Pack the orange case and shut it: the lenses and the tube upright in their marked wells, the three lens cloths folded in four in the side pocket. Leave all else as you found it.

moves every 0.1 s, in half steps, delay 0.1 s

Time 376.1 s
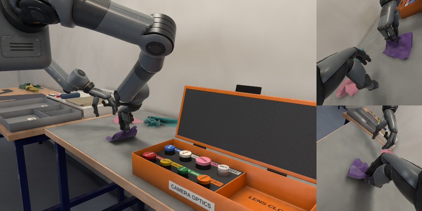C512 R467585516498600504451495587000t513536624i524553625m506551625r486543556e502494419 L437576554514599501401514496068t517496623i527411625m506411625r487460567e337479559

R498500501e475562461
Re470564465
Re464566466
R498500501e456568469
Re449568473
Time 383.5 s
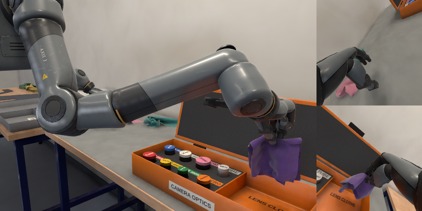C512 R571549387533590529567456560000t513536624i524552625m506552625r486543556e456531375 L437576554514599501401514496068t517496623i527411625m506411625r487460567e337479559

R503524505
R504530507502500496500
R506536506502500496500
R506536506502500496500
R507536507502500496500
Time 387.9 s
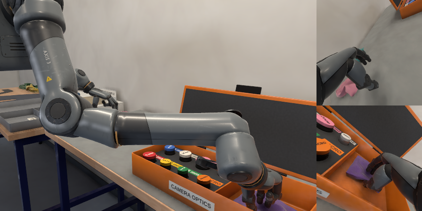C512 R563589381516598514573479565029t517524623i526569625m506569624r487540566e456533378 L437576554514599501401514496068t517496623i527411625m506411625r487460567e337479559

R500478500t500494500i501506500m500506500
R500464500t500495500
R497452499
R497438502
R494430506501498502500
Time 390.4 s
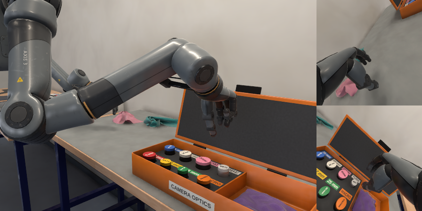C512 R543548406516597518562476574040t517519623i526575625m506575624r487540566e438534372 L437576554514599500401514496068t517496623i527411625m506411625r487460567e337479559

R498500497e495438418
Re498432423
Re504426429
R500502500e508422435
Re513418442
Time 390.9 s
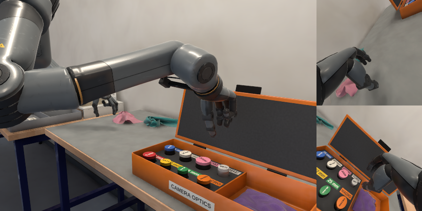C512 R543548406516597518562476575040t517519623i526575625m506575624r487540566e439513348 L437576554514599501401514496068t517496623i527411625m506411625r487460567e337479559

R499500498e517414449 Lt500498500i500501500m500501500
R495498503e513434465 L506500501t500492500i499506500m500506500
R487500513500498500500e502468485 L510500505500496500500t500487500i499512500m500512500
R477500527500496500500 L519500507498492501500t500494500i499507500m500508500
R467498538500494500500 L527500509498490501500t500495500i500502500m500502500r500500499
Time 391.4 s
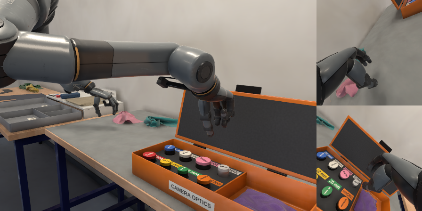C512 R540548409515597518561476575040t517519623i526575625m506575624r487540566e440500340 L440576555514599500401514493049t517486623i526421625m506420625r487460567e339479560

R458500549498492501500 L536500512499488503500t499500500i500502500m500502500
R449500557498490501500 L543500515499484503500t500497500i500504500m500504500
R443500563498488501500 L547498517501482502500t500497500i500503500m500503500
R442498566499488503500 L549498516501482502500t501489499i500506499m500506499r500499498
R442498566499490503500 L549498516499482503500t500499500i500501500m500501500r500500501e559488507
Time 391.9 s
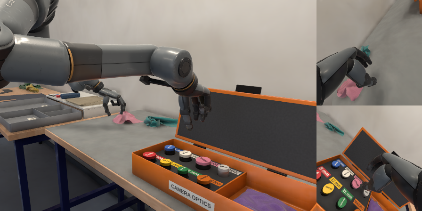C512 R526548424513598518554478581040t517519623i526575625m506575624r487540566e438501340 L451576559512599502403512479041t517482623i526424625m506424625r487460566e352477563

R441500567498488501500 L549500516499482503500t500494499i500504499m500504499r500500499e563488505
R442500566498488501500 L547500517499482503500t499504500i500498500m500498500r500500502
R442498566497488502500e517504504 L547498515499482503500r500500501
R447498562497490502500e520504506 L546498516501484502500t500504501
R451500557498490501500e518512510 L542500514501486502500
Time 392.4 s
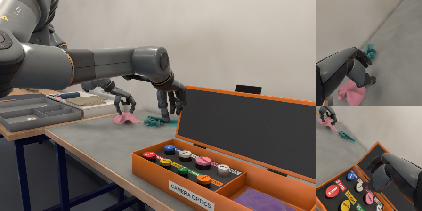C512 R511548441510598516546481587040t517519623i526575625m506575624r487540566e441504342 L463576563509600503407509464041t516482623i526424624m506424624r487460567e367475563

R455502555501492502500e549468495 L541500512498486501500
R452506562499492503500e590426488 L543500515498484501500
R452512566498490504500e596442505 L547500517501484502500
R455516571e569504530 L549504516501484502500
R462522574498496501500 L547510517499486503500
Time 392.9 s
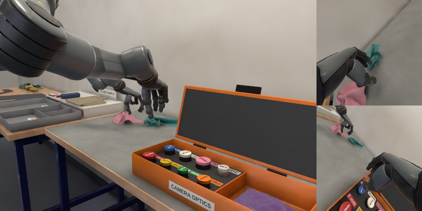C512 R499549456507599515540483590040t517519623i526575625m506575624r487540566e455495342 L474576567507600503413508452042t517483624i526424624m506424624r487460567e377475562

R469526577498496501500 L542516521499488503500
R473530579 L540518522501490502500
R474532578498498501500 L539520520500492500500
R476532577 L539522520498494501500
R481528567e500562567 L534522519498494501500
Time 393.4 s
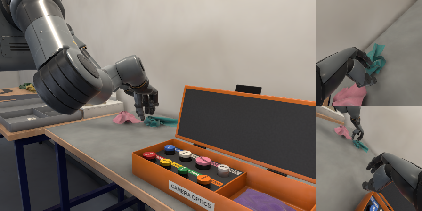C512 R491558479506599513539485591040t517519623i526575625m506575624r487540566e465517362 L487582573505600503418505443042t517483624i526424624m506424624r487460567e392480555

R484524553e490550554 L526518514
R487518539498500501500e494536542 L518512510
R491512527 L512506507502498499500
hold
L501500502
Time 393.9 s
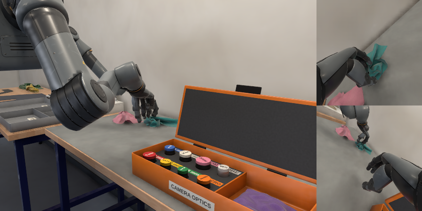C512 R489563489506599512539487591040t517519623i526575625m506575624r487540566e464525372 L491585576505600503419505441042t517483624i526424624m506424624r487460567e397484552

L500500500
hold
Lt500496500i500502501m500503501
L500504500i500500501m500501500
L499508498t500491499i500503500m500503500r500500498
L499512498t500499500i500502500m500501500r500499500
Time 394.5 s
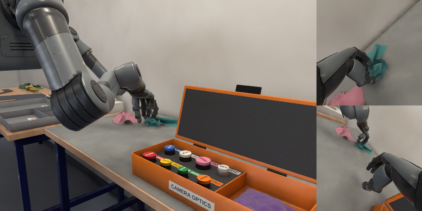C512 R489563488506599512539486591040t517519623i526575625m506575624r487540566e464525372 L491585576505600503419506441038t517479624i526425625m506425625r487460567e397485551

L497514499t500494499i500505499m500504499r500500499
L496518498t500502500i500502500m500502500r500500501
R498500501 L496520498t500502500m500501500
L496522498e506512491
L497520499e509510492
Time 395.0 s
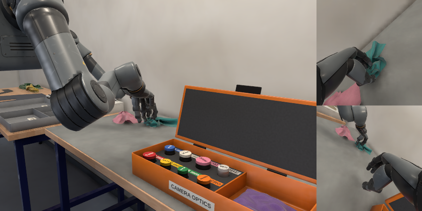C512 R489563488506599512539486591040t517519623i526575625m506575624r487540566e464525372 L490590575505600503419506442033t517477623i526428625m506428624r487460567e397489550

L499516498e506514494
L497516499e500514496
L497510499e498510497
L497508499e501508497
Le501504497
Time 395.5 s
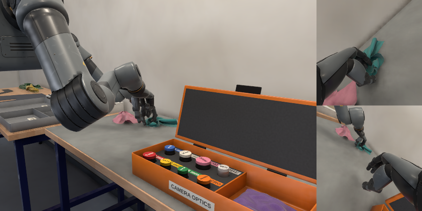C512 R489563488506599513539486591040t517519623i526575625m506575624r487540566e464525372 L490594575505600503419506442034t517478623i526428625m506428624r487460567e398492549

L499504498
hold
hold
hold
Lt500496500i499505500m500504500
hold
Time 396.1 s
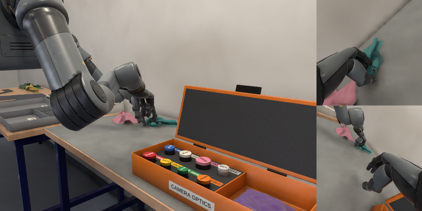C512 R489563488506599512539486591040t517519623i526575625m506575624r487540566e464525372 L490594575505600503419506442033t517478623i526429625m506429624r487460567e398492548

Lt500496500i499506500m500505500
Lt500496500i499506499m500505500
Li499506499m500505500
Lt500497500i499506500m500505500
L500500500t500497500m500505500
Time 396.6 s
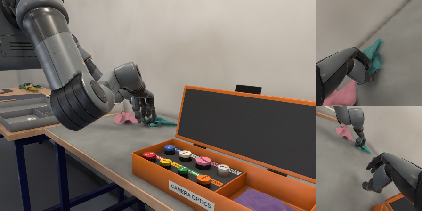C512 R489563488506599512539486591040t517519623i526575625m506575624r487540566e464525372 L490594575505600503419506442019t517472623i525436625m506436624r487460567e398492548

Lt500496500i500505500m500505500
Lt500496500i499507499m500505500
Lt500495500i499507499m500505500
Lt500495500i499506500m500505500
Lt500494500i499506500m500505500
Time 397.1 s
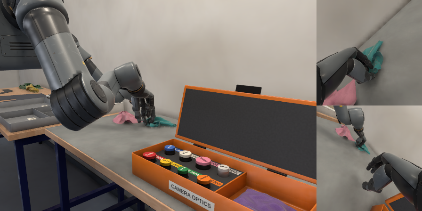C512 R489563488506599513539486591040t517519623i526575625m506575624r487540566e464525372 L490594575505600503419506442009t517468624i524443625m506443625r487460567e398492548

Lt500494500i499506500m500506500
Lt500493500i499508499m500506500
Lt500493499i499507498m500506499
Lt500492499m500506499
Lt501493498m500503498
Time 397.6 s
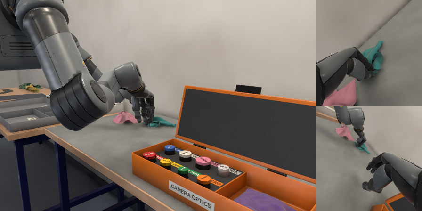C512 R489563488506599513539486591040t517519623i526575625m506575624r487540566e464525372 L490594575505600503419506442000t516465625i524450625m506449625r487460567e398492549

Lt502488497i500505499m500504498r500500498
Lt502483495i499507498m500506497r500500497
hold
Lr500500497
Lt503483495r500500497
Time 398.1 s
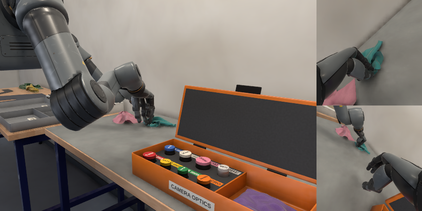C512 R489563488506599513539486591040t517519623i526575625m506575624r487540566e464525372 L490594575505600503419506442000t515464625i524450625m506451625r487460564e398492548

hold
Lr500500497
hold
Lr500500497
Lr500499497
hold
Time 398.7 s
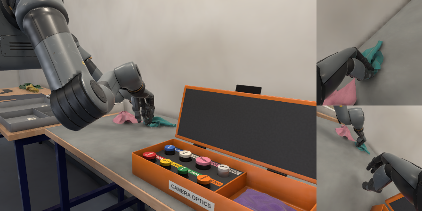C512 R489563488506599513539486591040t517519623i526575625m506575624r487540566e464525372 L490594575505600503419506442000t515464625i524450625m506451625r487460559e398492548

Lr500499499
Lr500499499
Lr500498499
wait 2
L497498495
L491492489503500498500
L486488483506500494500m500506497
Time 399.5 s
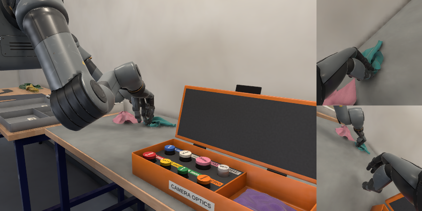C512 R489563488506599512539486591040t517519623i526575625m506575624r487540566e464525372 L489594574505600504419506442000t515464625i524451625m506451625r486457556e396491550

L482488476505500492500
L476492466
L471496459501500497500
L471498455
L471500455502500499500
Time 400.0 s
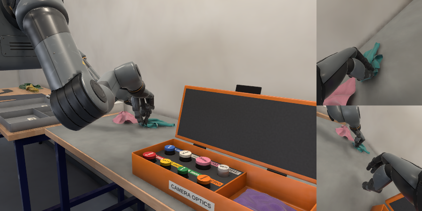C512 R489563489506599512539486591040t517519623i526575625m506575624r487540566e464525372 L484592566509599507419511442000t515464625i524451625m506451625r486457556e388491554

L471500455e480496510
L469500456501500497500e482496509
L469500456
L469500456
L474502460500500500500
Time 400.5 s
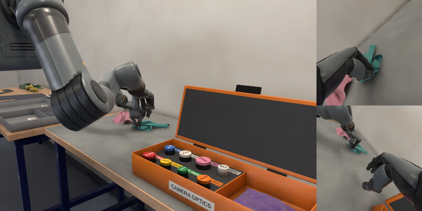C512 R489563489506599512539486591040t517519623i526575625m506575624r487540566e464525372 L476591554511599508420513442000t515464625i524451625m506451625r486457556e383491556

L478502466
L485500476
L488500484500500500500
L495500492
L498500497e503496501
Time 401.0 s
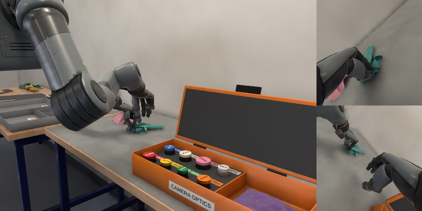C512 R489563488506599512539486591040t517519623i526575625m506575624r487540566e464525372 L471592547511599508420514442000t515464625i524451625m506451625r486457556e380492557

Le503496501
hold
hold
L494500494
L487500487
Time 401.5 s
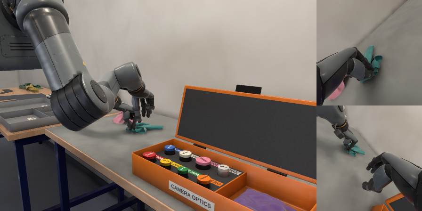C512 R489563489506599512539486591040t517519623i526575625m506575624r487540566e464525372 L471592547511599508420514442000t515464625i524451625m506451625r486457556e381491557

L479502478
L473502472e489502502
L466502465e489502502
L462502460e487506501
L458504456e484508501
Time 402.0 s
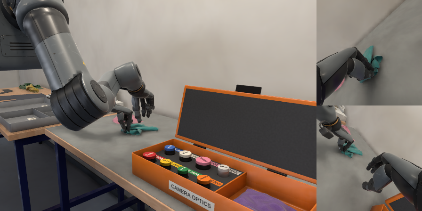C512 R489563489506599512539486591040t517519623i526575625m506575624r487540566e464525372 L463592538511599508420514442000t515464625i524451625m506451625r486457556e377492558

L458504456e486510500
L458504456e486510500
L460502457500500500500e487510499
L464502462e489510498
L471502469e492510498
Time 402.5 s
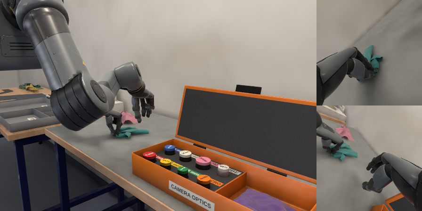C512 R489563489506599512539486591040t517519623i526575625m506575624r487540566e464525372 L452593527511599508420514442000t515464625i524451625m506451625r486457556e373495557

L478502476e494508499
L485502484
L492502491
hold
hold
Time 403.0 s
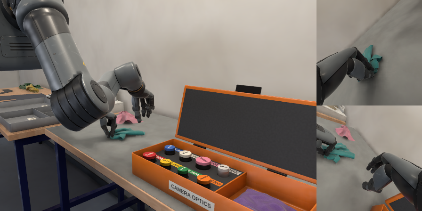C512 R489563489506599512539486591040t517519623i526575625m506575624r487540566e464525372 L448593523511599508420514442000t515464625i524451625m506451625r486457556e372496557

hold
Lt503486496i500505499m500503498r500501501
Lt502499498i501493501m500492500r500502504
L499500498t502513499i502481501m500480500r500501507
Lt501519499i502479500m500477500r500502509
Lm500482500
Li501489499r500501504
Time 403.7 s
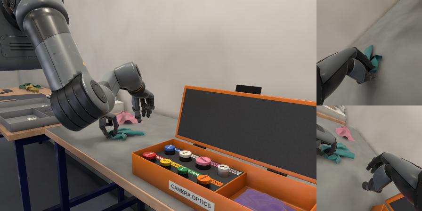C512 R489563489506599512539486591040t517519623i526575625m506575624r487540566e464525372 L448593523511599508420514442021t517473624i525436626m506434625r487459563e372496557

Lt500503500
hold
Li500499500
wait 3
L497498499
hold
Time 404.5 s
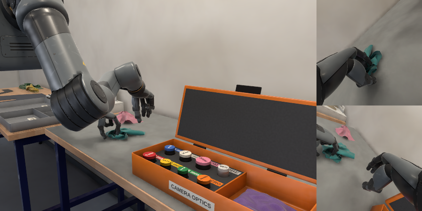C512 R489563489506599512539486591040t517519623i526575625m506575624r487540566e464525372 L448593523511599508420514442040t517482624i526425625m506425625r487460567e372496557

hold
L499500498
hold
L498500497
hold
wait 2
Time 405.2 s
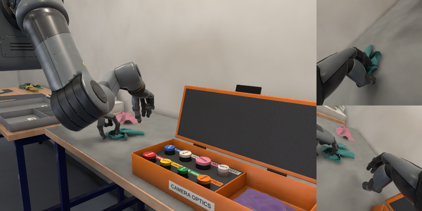C512 R489563489506599512539486591040t517519623i526575625m506575624r487540566e464525372 L447593522511599508420514442040t517482624i526425625m506425625r487460567e372496557

R502502506 L498488501
R503504512 L498476501
R503506519498502501500 L498464504
R502510525 L497456507e491468513
R503512534498504501500 L500452522500498500500e488460515
